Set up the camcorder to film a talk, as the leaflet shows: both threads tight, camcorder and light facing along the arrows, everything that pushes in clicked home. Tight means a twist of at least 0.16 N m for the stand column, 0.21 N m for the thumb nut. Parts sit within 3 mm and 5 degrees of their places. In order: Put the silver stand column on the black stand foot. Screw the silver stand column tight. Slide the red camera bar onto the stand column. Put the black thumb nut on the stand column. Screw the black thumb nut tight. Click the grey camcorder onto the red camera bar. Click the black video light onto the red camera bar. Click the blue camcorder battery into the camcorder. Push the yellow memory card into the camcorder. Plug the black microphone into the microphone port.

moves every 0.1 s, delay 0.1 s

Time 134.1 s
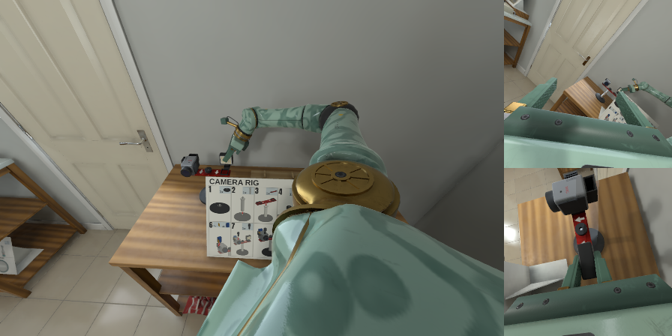C538 R472608402446584502505501600023e557545357 L396577216472507596586458528110e464595118 E437538

R496508496
R499508499
R500508500
R501507500
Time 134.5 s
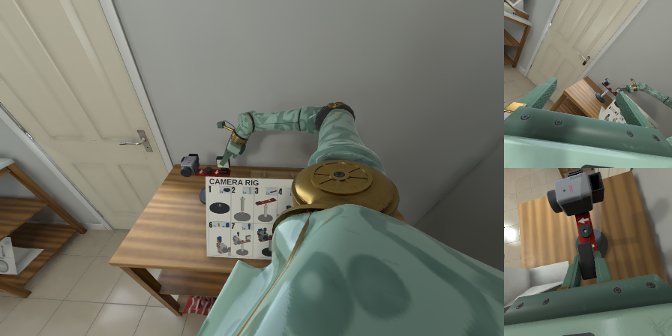C538 R469612399446584502505501600023e556546357 L396577216472507596586458528110e464595118 E437538

R501504500
hold
hold
R500504500
R500505500
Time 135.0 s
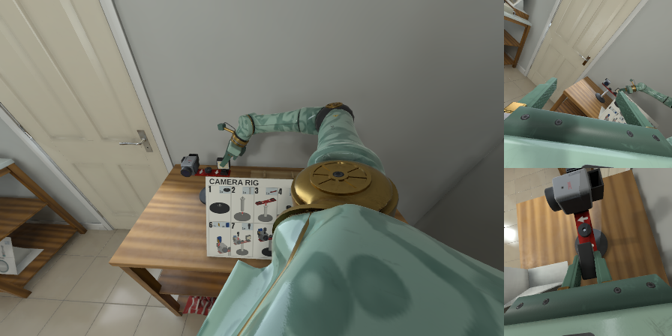C538 R469613399445584502505501600023e555546358 L396577216472507596586458528110e464595118 E437538

R500507500
R499509500
R499510500
R499511500
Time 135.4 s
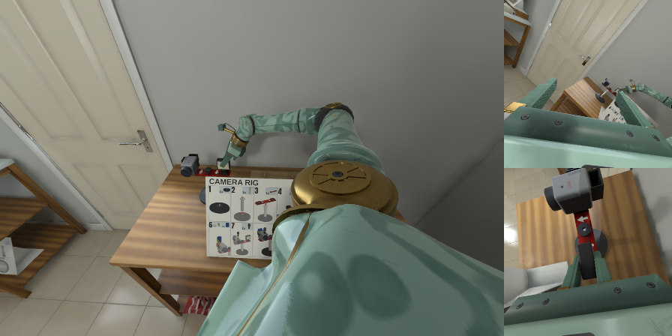C538 R469614400445584502505501600023e555546358 L396577216472506596586458528110e463595119 E437538

R498512500
R498511500
hold
hold
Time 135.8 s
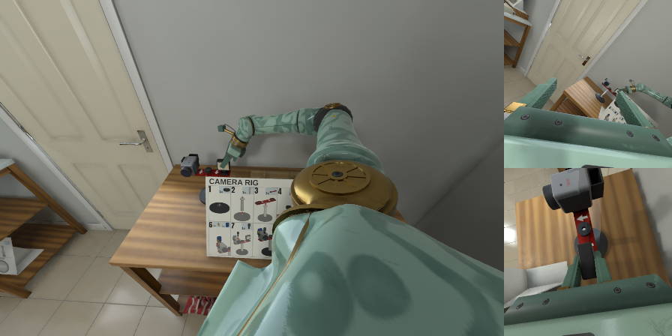C538 R469615400445584502505500600023e554547359 L396577216472506596586458528110e463595119 E437538

hold
R499508500
R499504500
R499501500
R500498500
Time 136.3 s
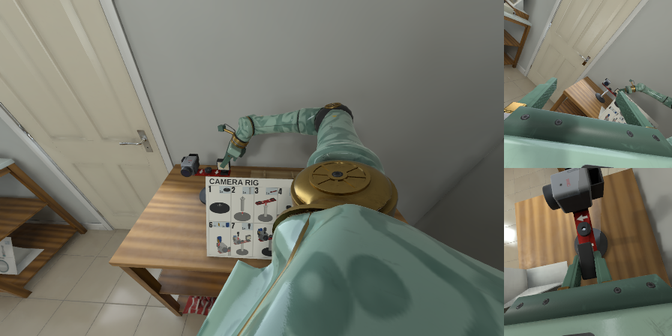C538 R469615400446584502505501600023e555547358 L396577216472506596586458528110e464595118 E437538

R500497499
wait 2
R501499499
hold
R501499499500500500500
